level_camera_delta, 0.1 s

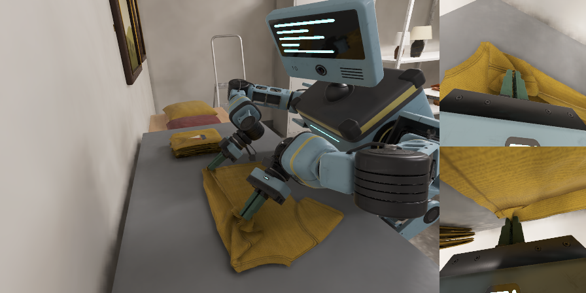R -57 446 826, -76 63 -17, 21 -1 -98, 3. L 44 433 526, -66 60 -45, -56 0 83, 5. Base. Camera 483, -2 41 91, 100 6 0

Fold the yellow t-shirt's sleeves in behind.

R492492498500500497497 L486480496501507497502
